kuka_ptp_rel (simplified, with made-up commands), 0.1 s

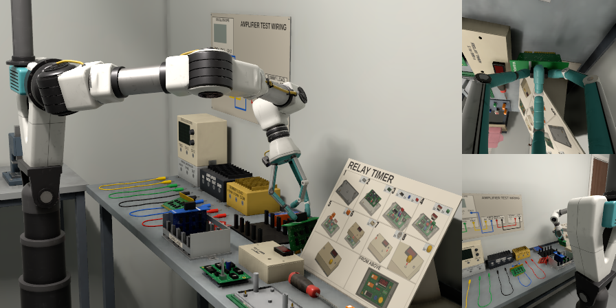R joints 105 49 -119 85 -106 85 -122, 585 -421 121, 8 -48 -87, 92 -29 24, 39, tips 0 -24 201, 19 13 201, 27 -16 165. Torso joints 423. Base. Camera -433 -2036 676, 44 87 -21, 89 -45 0

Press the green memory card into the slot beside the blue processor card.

PTP_REL {A1 0.12, A2 0.57, A3 0.37, A4 0.04, A5 0.53, A6 -0.17, A7 -0.53}
GRIP(23.9)
